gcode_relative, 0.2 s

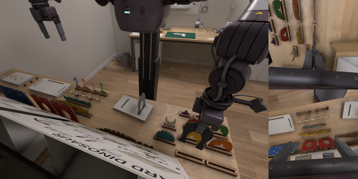R 412 -302 425, 0 0 -100, 0 100 0, 110. L 495 406 213, 0 -2 -100, 100 -3 0, 6. Base. Camera 798 323 586, -68 -36 -64, -43 90 -5

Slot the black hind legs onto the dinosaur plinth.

T2 G91 G1 X-8.3 Y-20.1 Z32.3 A-2.0 B-0.6 C-7.6 S0.1
